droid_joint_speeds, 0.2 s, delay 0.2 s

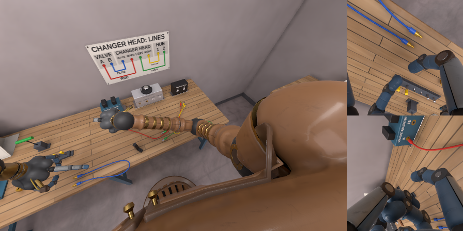R joints 24 38 -80 125 8 -85 -93, 619 160 224, 67 42 -61, -74 39 -55, 0, tips 0 24 140, 30 0 179, 0 -22 101, -30 0 179. L joints 100 68 -99 131 65 -90 16, 463 464 137, 14 -4 -99, -95 26 -15, 24, tips 0 22 163, 146 0 157, 0 -21 163, -146 0 157. Torso joints 393. Base. Camera 100 -29 808, 52 -26 -81, -44 -90 0

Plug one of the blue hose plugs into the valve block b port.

[0.00, 0.00, 0.01, 0.01, 0.01, -0.01, 0.00, 1.00, 0.000, 0.000, 0.000, 0.000, 0.000, 0.000, 0.000, 0.000, 0.000, 0.000, 0.000, 0.000, 0.03, 0.17, -0.24, 0.00, 0.05, 0.08, 0.42, 0.88, 0.000, 0.000, 0.000, 0.000, 0.000, 0.000, 0.000, 0.000, 0.000, 0.000, 0.000, 0.000, -0.004, 0.000, 0.000, 0.00]
